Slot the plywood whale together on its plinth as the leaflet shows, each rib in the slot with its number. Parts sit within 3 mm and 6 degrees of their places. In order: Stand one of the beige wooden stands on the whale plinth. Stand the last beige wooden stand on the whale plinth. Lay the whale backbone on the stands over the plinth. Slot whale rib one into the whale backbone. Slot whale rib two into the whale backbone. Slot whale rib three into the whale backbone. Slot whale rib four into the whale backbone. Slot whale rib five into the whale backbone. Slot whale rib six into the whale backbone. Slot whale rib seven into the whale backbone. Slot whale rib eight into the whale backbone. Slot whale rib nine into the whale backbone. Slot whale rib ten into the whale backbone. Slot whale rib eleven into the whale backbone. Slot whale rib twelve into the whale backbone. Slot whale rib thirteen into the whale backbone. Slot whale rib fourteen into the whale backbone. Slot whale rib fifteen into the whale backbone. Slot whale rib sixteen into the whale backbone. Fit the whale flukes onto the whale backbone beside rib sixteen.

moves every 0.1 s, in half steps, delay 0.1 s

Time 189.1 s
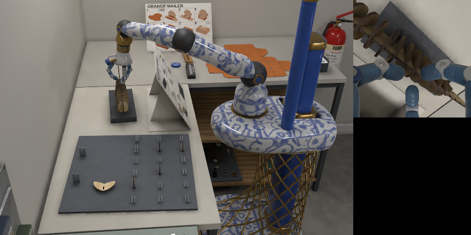C532 R441717673486599496458498591024t500480633i517510632m483510633e513647624

R527512417500464498500
R529514417500464498500
R533514417500464498500
R535514417500464498500e534482457
R537514419500464498500e533486459
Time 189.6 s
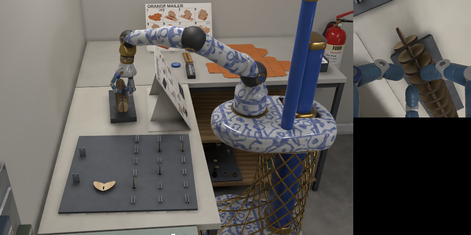C532 R449720650489599491430498571024t500480633i517510632m483510633e522640610

R539514421500464498500e535484463
R541514423498464498500e537480469
R545516424498464498500e537480471
R545516426500466498500
R547516428500464498500
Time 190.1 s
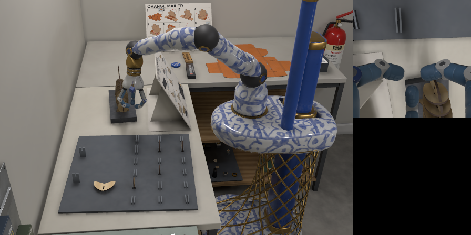C532 R460725628493599488410499543024t500480633i517510632m483510633e532634600

R551516428500464498500
R553518430500466498500
R554520432500464498500e539488477
R556520436500466498500e537490479
R558524440500472498500e537490483
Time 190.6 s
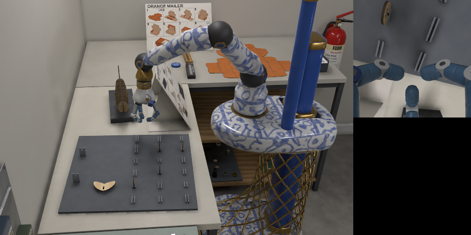C532 R473730608498599487401499511024t500480633i517510632m483510633e544629594

R556526446498480498500e533492485
R543530460498490498500
R531530473500496498500
R516520487
R506506496500500500500
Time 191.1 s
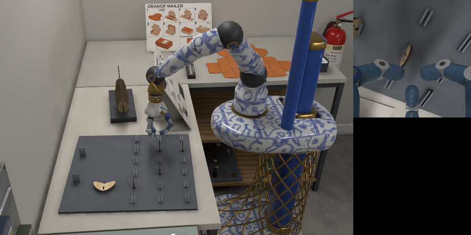C532 R486737595501599486400500495024t500480633i517510632m483510633e551628590

hold
hold
R500512500
R500526500500500498500t500504500i498499500m502499500
R500530500t500506500i496498500m504497500
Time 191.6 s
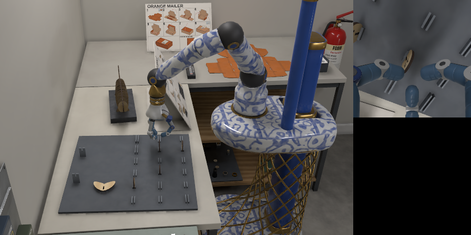C532 R487739595501599486400500495024t500480633i517510632m483510633e551629589

R502530500m504497500
R504524500t500504500i496497500m504497500
R504516500t500504500i496497500m505498500
R502508500t500504500i496497500m505498500
Rt500504500i496498500m505498500
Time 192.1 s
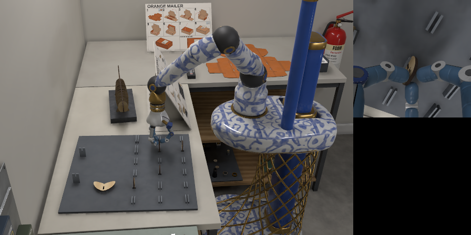C532 R488746595502599486400501495011t500488633i513507633m488507633e547632588

R500500500t500500499i499500499m501499499
Rt500508494i490494492m510493491
Rt500515488i481488482m518488481
Rt500520483i478486476m522485474
R500498500t500519484m520486477
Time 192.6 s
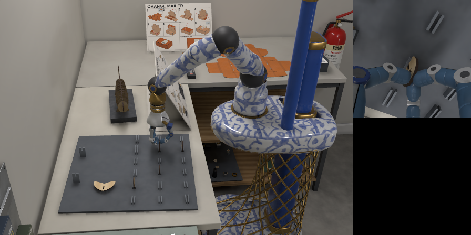C532 R488747595502599486400501495002t500490632i506506630m494506631e547632588

R500488500t500520483i479486477m521485476
R500476500t500520484
R500460500
R498450500e524480507
R500446500e526480507
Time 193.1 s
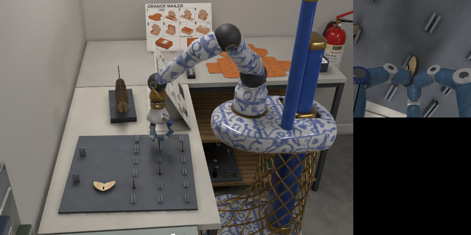C532 R488742595501599486400501495002t500490632i506506630m495506631e550629589

R500450500e524480511
R500468500e514488508
Re504496502
hold
hold
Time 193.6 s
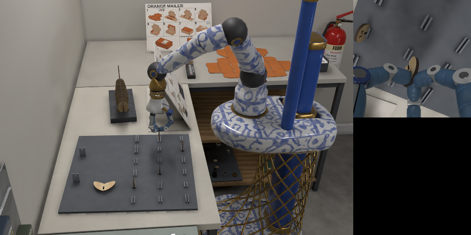C532 R488732595502599486400501495002t500491632i506506630m495506631e554625591

R486478513500502500500
R467458529500504500500
R450456546500514500500
R442462558500524500500
R440468566500532500500e460514511
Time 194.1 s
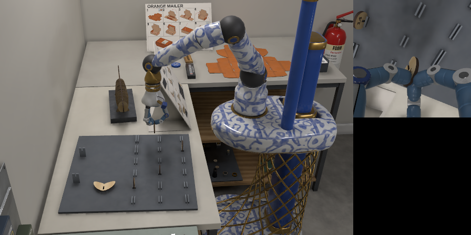C532 R481725601501599486400501500002t500491632i506506630m495506631e551625594

R443472570500536500500e460518511
R447476574500538500500e457518517
R449476576502538502500e459516521
R451478578502536502500e459516523
R455480580500536502500e457518524
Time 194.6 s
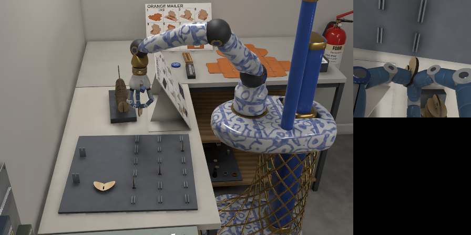C532 R466717620497599487405501532002t500491632i506506630m495506631e540629599

R459482583500538502500
R461482585502538500500
R463482585502536500500
R465484587502536502500
R469486587500536502500e463522539
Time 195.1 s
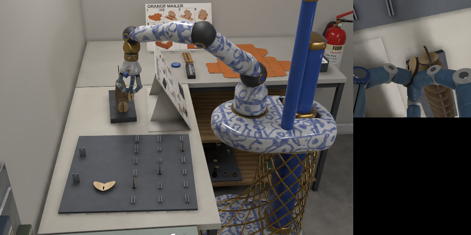C532 R456713641493599490420501560002t500491632i506506630m495506631e528634607

R469486589500538502500e460526543
R469490589502538502500e462526547
R471490591502536502500e466526553
R473490589502536502500e468526557
R473492589502538502500e468530561
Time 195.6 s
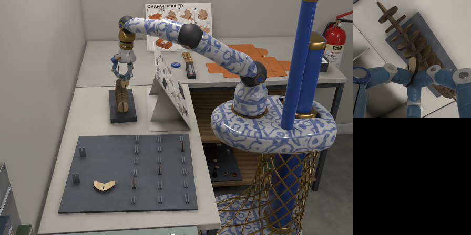C532 R446709667490599494449500586002t500491632i506506630m495506631e517641621

R473496591500536502500e470534569
R473500593500534502500
R473504589502526502500
R475510581502516502500
R480520563500508504500
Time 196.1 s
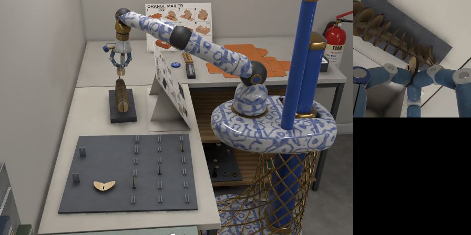C532 R439708692489599498478499598002t500491632i506506630m495506631e509651641

R484526543
R491516522
R496504506
R500500500
hold
